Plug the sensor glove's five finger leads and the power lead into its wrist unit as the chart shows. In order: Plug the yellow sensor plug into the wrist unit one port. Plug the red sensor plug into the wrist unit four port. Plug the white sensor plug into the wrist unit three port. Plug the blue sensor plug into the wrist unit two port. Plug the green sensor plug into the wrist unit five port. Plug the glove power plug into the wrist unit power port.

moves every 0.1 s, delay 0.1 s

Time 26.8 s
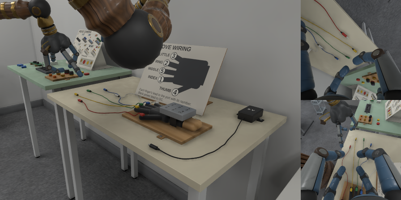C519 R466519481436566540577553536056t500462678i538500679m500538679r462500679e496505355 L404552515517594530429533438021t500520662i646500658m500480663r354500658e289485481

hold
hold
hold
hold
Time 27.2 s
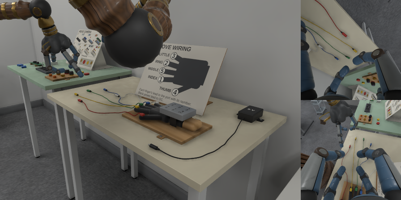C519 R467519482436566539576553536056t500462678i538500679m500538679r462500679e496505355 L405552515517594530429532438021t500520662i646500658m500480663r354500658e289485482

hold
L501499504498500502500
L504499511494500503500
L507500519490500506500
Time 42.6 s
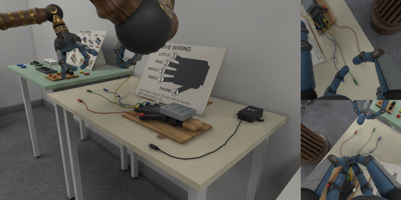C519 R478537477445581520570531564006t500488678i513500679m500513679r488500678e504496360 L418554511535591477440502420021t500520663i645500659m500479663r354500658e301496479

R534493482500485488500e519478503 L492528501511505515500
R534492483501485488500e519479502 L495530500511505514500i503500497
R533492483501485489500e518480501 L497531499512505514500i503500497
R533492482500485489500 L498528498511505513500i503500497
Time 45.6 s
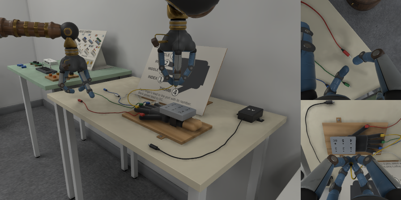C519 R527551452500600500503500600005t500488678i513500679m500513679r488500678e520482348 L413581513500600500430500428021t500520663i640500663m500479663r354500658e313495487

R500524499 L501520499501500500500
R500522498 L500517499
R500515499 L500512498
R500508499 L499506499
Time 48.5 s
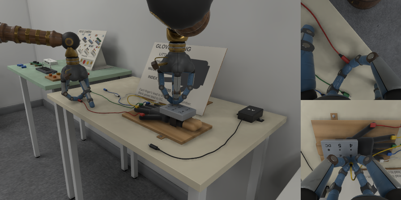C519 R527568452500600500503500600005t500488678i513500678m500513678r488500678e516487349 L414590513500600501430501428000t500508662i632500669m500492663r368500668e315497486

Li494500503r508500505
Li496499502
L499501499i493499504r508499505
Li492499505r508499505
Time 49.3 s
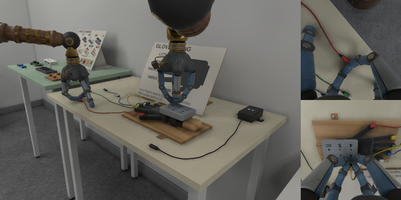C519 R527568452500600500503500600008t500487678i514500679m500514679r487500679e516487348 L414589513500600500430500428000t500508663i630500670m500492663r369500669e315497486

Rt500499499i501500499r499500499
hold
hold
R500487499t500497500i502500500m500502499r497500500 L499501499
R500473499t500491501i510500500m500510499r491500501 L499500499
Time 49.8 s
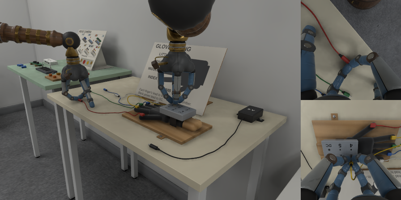C519 R527567452500600500503500600011t500486677i516500678m500516679r485500678e517487348 L414589513500600500430500428000t500508662i630501670m500493662r369501669e315497486

R500460499500503502500t500485501i515500500m500517499r485500501 L499499499
R500455499499507506500t500482501i518500501m500519501r482500501e510484505 L500497498i494499503r508499505
R500456499499511509500t500485501i515500501m500515501r484500501e509484507 L500493498
R499460500499514511500m500508501e506487508 L500489499i495500502r506500503
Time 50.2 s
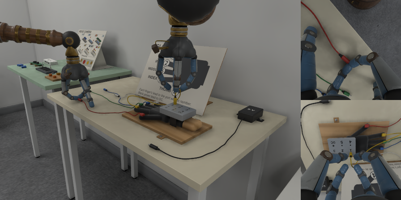C519 R528550452495600500510500599045t500468679i531500679m500532678r470500679e521482348 L414588513500600500430500428000t500508662i625500673m500493662r374500673e315496486

R494465502498515512500r495500500 L501482498t500496497i495500503m500506496
R487468504498515512500 L502474497t500498498i495500502m500503498
R480472507499514511500 L504469496499500499500i498500501r501500500
R475476509499514511500 L506468494498499497500t500497497i501500499
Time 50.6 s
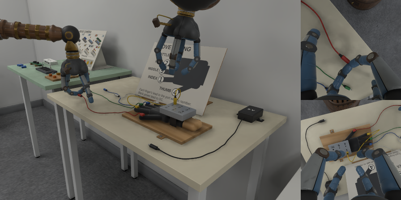C519 R523535454478598501532506595056t500462679i538500679m500537679r462500679e521480351 L415579512501600501430501428000t500508662i618500676m500493663r379500675e313494488

R472480510499515511500 L507472493495497494500t500496497i501500499m500504497r501500500
R470483510499515512500 L507476494492496491500t500496496i499500500m500505496r502500501
R469485511499514512500e493506509 L508479494491496489500t500495496i498500501m500506495r503500501e491503494
R469486511499514511500 L509480493491496489500t500494495i498500501m500507494
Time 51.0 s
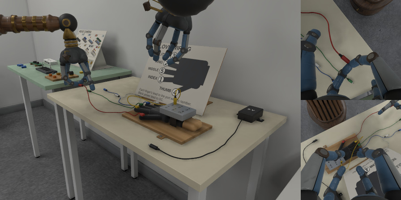C519 R510526459463593506551514585056t500462679i538500679m500537679r462500679e518483354 L418568510511599492434502425000t500508662i618500676m500493662r381500675e309494485

R469486511499514511500 L510481492491496489500i498500501m500508494r502500501
R469487511500515512500 L511482491491496489500t500495496i498500501m500507495r501500501
R469489511500515512500 L512483490491496488500t500494495m500508494r501500501
R468490511499514511500 L513485489491496489500t500495496m500507495
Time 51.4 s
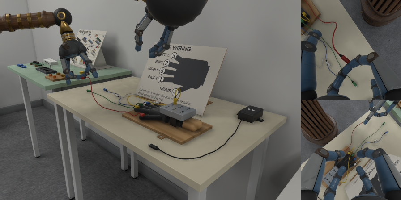C519 R496520465451586515565525572056t500462679i538500679m500537679r462500679e512489356 L424560506528594481439502421000t500508662i616500677m500492662r383500677e306498480

R467491511499514511500e487514502 L514486489491496489500t500494495m500508494
R467492512500515512500e486515500 L514488489492496489500t500496497i499500500m500505497r501500500
R468495512500515512500 L514489489492496489500t500495496m500506496
R468498512500514511500 L513490489493497490500t500497497i501500500m500503498r499500500
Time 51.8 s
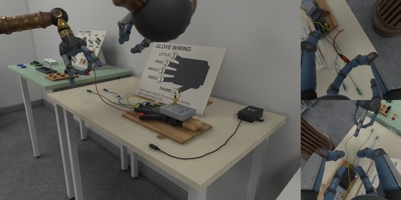C519 R482517471441577525574538555056t500462679i538500679m500537679r462500679e506496355 L430554501544585471444501417000t500508662i615500677m500492663r385500677e306504473

R468502512500514511500 L511493490494498492500i504500498r496500498
R470506512499514511500 L509495492495498494500i506500498r495500497
R477508510500510508500 L507496494497498496500i505500497r495500497
R485508506501506505500 L505497495498499497500
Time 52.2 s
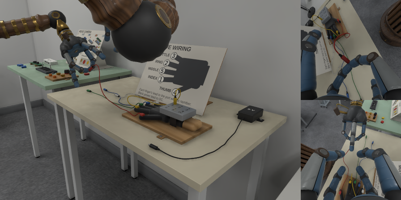C519 R468518477436568536577551539056t500462679i538500679m500537679r462500679e497505354 L435551498554577466447500415000t500508662i620500675m500493663r381500675e308508468

R493504502501503502500 Li503500499r497500499
R498501499
hold
R500499498500500500500
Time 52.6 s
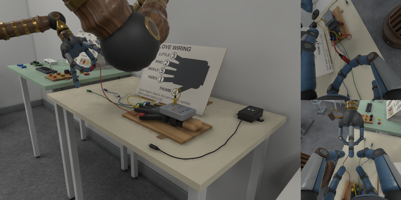C519 R466520479436566539577553536056t500462679i538500679m500537679r462500679e494507354 L436550497556575465447500415000t500508662i624500674m500493663r377500674e308508467

Li501500499r499500500
R499500499t500504500i497500500m500497500r503500500
R496503501t500506500i494500500m500495500r505500500
R492508503t500506500m500495500 Li499500500
R484516508500501500500t500506500i494500500m500495500r505500500e495503505
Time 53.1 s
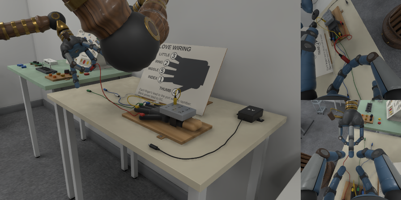C519 R464521480436566539577553536048t500467679i534500679m500534679r465500679e494507354 L436551497556575465447500415000t500508662i624500673m500493663r376500673e308508467

R477524513t500506500i494500500m500495500r505500500e491505507
R471530517t500506500i494500500m500495500r505500500e486506510
R467532518501501500500t500506500i494500500m500495500r505500500e483506511
R468532518t500506500i494500500m500495500r505500500
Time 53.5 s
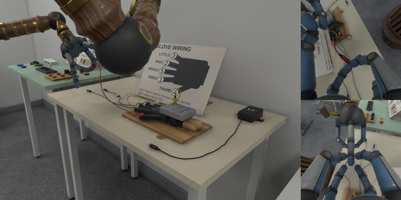C519 R454532487436566539577553536035t500474679i528500679m500529679r471500679e488510358 L436550497556575465447500415000t500508662i623500673m500493663r376500674e308508468

R472528516t500506500i494500500m500495500r505500500
R480521511t500506500i494500500m500494500r506500500
R487513506t500506500i494500500m500494500r506500500
R493506502t500506499i493500499m500494499r506500499
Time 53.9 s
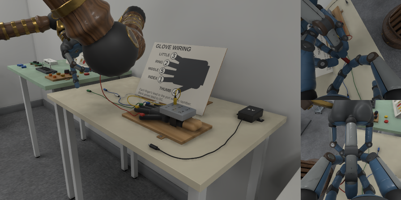C519 R443543493436566540577553535022t500481680i521500680m500523679r477500679e483511362 L436551497556575465447500415000t500508662i623500673m500493663r376500674e308508468

R497502500t500506499i493500499m500494499r506500499
R499500499t500506500i494500500m500494500r506500500
Rt500501500i494500500
Rt500499499i500500499m500495500r505500500
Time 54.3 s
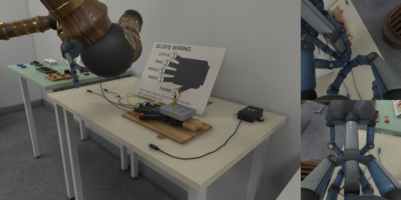C519 R442545494436566540577553535009t500488680i515500680m500517679r484500679e483511362 L436551497556575465447500415000t500508662i623500673m500492663r376500674e308508468

Rm500500499r506500500
Rt500502499i496500498m500497499r502500499
Rt500509496i485500493m500488493r510500493
Rt500514493i477500488m500480489r517500488
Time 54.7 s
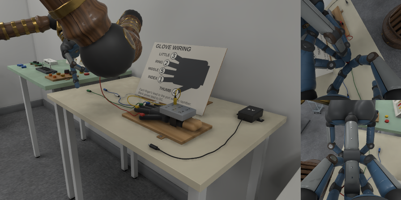C519 R442545494436566540577553535009t500486679i515500679m500515679r486500680e483511362 L436551497556575465447500415000t500508662i623500673m500492663r376500674e308508467

Rt500515492i476500486m500478487r520500487
hold
hold
R501498498m501479487 Lt500498498m500501499
R503497497 Lt500501500m500501500
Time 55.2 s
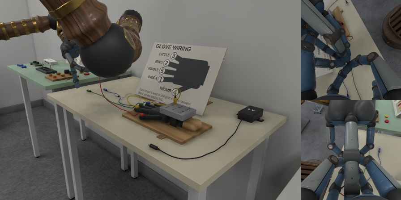C519 R442545494436566540577553535006t500488679i512500679m500514679r487500678e483511362 L436551497556575465447500415000t500508662i623500673m500492663r376500674e308508467

R506494495 Lm500499500
R509492492 L499499499t500502500m500498500
R515491489 L497498501t500504500i505500497m500495500r495500497
R522491485500499500500 L493497503t500510500i513500492m500490500r487500491
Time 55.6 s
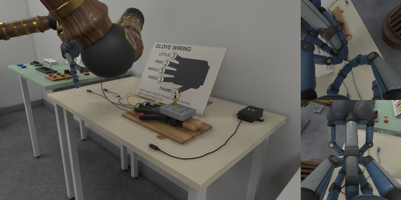C519 R445542492436566540577553535006t500488679i512500679m500514679r487500678e484512359 L436551497556575465447500415000t500510662i623500673m500491663r376500673e308508468

R529493480500494496500e518492495 L488495510t500510500i515500490m500489500r485500490
R535494477500489492500t500514491i477500485m501478486r521499486e524486498 L486494518501500501500i513500491r486500489
R536495478501486490500t500516490i474500483m501475484r524499484e525482501 L494496527503502505500i510500492r490500492
R534496479501485490500t500518488i471500481m501472481r526499482e525480503 L505500532506504508500i507500495r493500494
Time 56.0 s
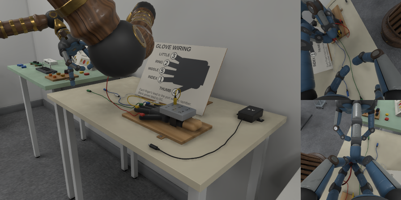C519 R458540483438570534577546544006t500489678i512500679m500514679r487500678e492508357 L431549504555576466447500415020t500520662i639500663m500480663r360500663e307504473

R534495479500485489500t500519487i470500479m501471480r527499481 L517504533509504511500i506500496e527471548
R533494479500485489500t500519488 L526507530511504513500
R533493480500484489500 L532509526512505514500
R533492479500484489500 L534512523513506514500
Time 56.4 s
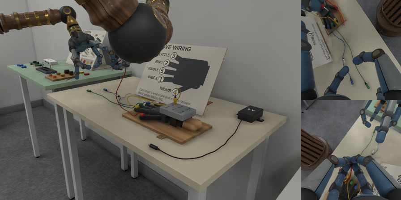C519 R473538475444579523572534561005t500489678i512500679m500514679r487500678e501500357 L439552519538588473441501419021t500520662i645500658m500479663r355500658e322492492

R533492479501484488500 L532518521513506514500i502500498
R532492479501485488500 L529524519513505514500e555478524
R532492479500485489500 L524531515513505513500e554482516
R532492479500484489500 L519535511513505513500e552488508
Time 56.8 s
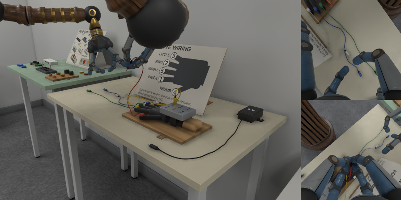C519 R488536466454588512561521577005t500489678i512500679m500514679r487500678e509493355 L452561529516598486434501425021t500520662i644500659m500479663r355500658e345483503

R532492479501484488500 L512534506511504511500
R533492479501485488500e519480494 L506530502508503508500
R532493479500485489500e518480493 L502521500505502505500
R532495479500485489500t500517489i473500482m502473482r525500483e520477491 L500513499
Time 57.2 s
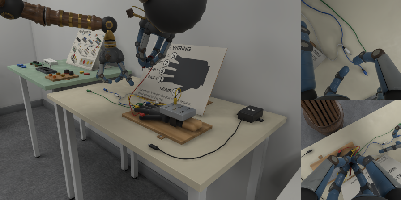C519 R503533457468595505544510589005t500489678i512500679m500514679r487500678e517486351 L456576533501600498429499429021t500520662i644500659m500479663r355500658e358482503

R531499479501485489500t500518489i472500481m502472481r526500482e523473487 L499506499502500500500
R531502479501485488500t500519488i470500479m500471480r527500481e519477486 L499503498
R525513482501485488500e509489489 L499501498
R517524487501485489500e503498493
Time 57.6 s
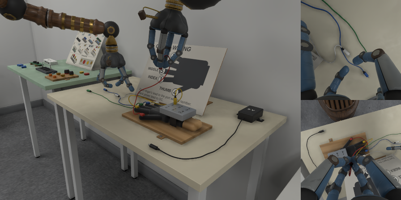C519 R517534448484599501523503597005t500489678i512500679m500514679r487500678e524478343 L456578533500600500429500430021t500520662i644500659m500479663r355500658e359483502

R508534493500487490500
R501538497500488491500
R498533499501492494500
R498524499501497497500
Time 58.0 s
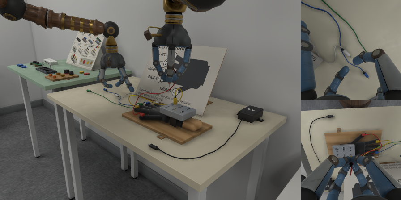C519 R521549446498600499504501600005t500489678i512500679m499514679r487500678e522481341 L456579533500600500429500430021t500520662i644500659m500479663r355500658e358483502

R499514499
R499507499t500517489i472500481m501473482r525500483 L500499499
R499502499t500513492i478500486m501479487r519500488
hold
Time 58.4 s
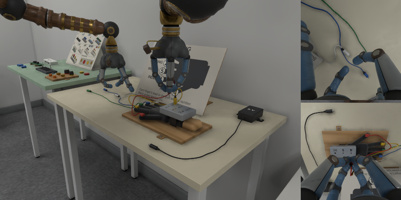C519 R521555446499600500503500600005t500489678i512500679m500514679r487500678e521483341 L456579533500600500429500430021t500520662i644500659m500479663r355500658e359483502

hold
hold
R499505499 L499504499t500498500i502500498m500502500
R499511499500500499500e499501503 L500510498500501500500t500499500m500501499
R499514499 L500517498500502500500t500498498i500500499m500505497r503500502
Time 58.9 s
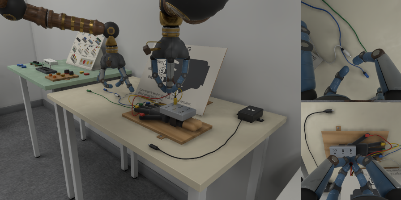C519 R520557446499600500503500600006t500489678i512500679m500514679r487500678e521484341 L456580533500600500429500430020t500520662i644500660m500480663r355500658e359484502

R500514499 L500521498500502500500t500500501i502500498m500501500r499500499
R499511499 L500518499t500498499i502500498m500503499r501500501
R500505499 L500512499t500496498i500500499m500505497r505500505
R500501499 L499506499t500500501i505500496m500499501r499500499
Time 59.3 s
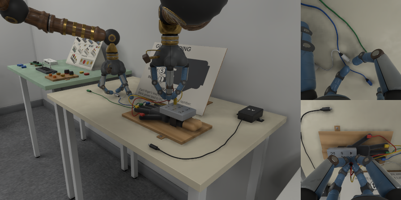C519 R521562446500600500503500600006t500489678i512500679m500514679r487500678e520485342 L456588533500600500427499431015t500518662i641500662m500483661r355500659e362486499

L499503499t500499500i504500496m500502500r501500500
Lt500500502i507500494m500498503r496500496
Lt500499500i504500496m500501500r498500499
Lt500501501i505500496m500499501r497500498
